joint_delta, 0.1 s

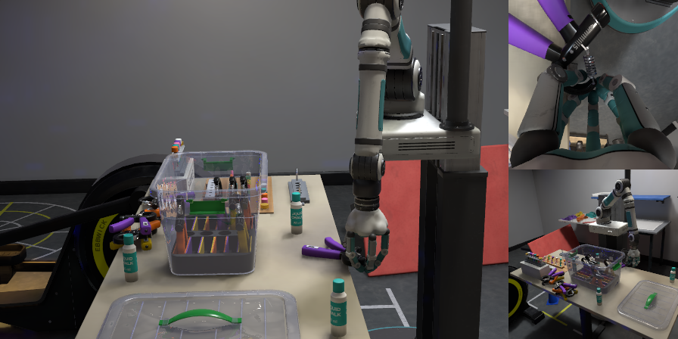R joints -70 43 123 -1 14 -65, 201 382 4, 0 0 -100, -71 71 0, 19, tips 0 -29 147, 13 -4 147, 7 9 147, -7 9 147, -14 -4 147. Torso joints 691. Base. Camera 452 2100 718, 1 -97 -26, -100 0 -3

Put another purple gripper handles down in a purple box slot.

R500500500500500500483t500500500i495501500m496495500r504495500l505501500
